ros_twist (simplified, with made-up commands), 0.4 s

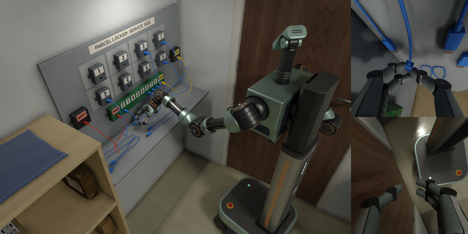R 100 -258 664, -25 -4 -97, 14 99 -8, 27, tips 0 -23 145, 12 22 147, -12 21 146. L 706 403 872, 31 66 -69, -95 18 -27, 1, tips 0 10 144, 12 -15 147, -12 -2 142. Base. Camera -345 1012 1849, 59 -52 -62, -69 -72 -5

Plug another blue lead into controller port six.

right_twist: {linear: {x: 0.000, y: 0.000, z: 0.000}, angular: {x: 0.00, y: 0.00, z: 0.00}}
right_gripper: {position: 0.027}
right_thumb: {thumb_x: 0.000, thumb_y: 0.000, thumb_z: 0.000}
right_index: {index_x: 0.000, index_y: 0.000, index_z: 0.000}
right_middle: {middle_x: 0.000, middle_y: 0.000, middle_z: 0.000}
left_twist: {linear: {x: -0.041, y: -0.045, z: 0.032}, angular: {x: 0.09, y: -0.06, z: -0.69}}
left_gripper: {position: 0.000}
left_thumb: {thumb_x: 0.000, thumb_y: -0.002, thumb_z: 0.002}
left_index: {index_x: 0.000, index_y: 0.002, index_z: 0.000}
left_middle: {middle_x: 0.000, middle_y: 0.001, middle_z: 0.001}
cmd_vel: {linear: {x: 0.000, y: 0.000}, angular: {z: 0.000}}
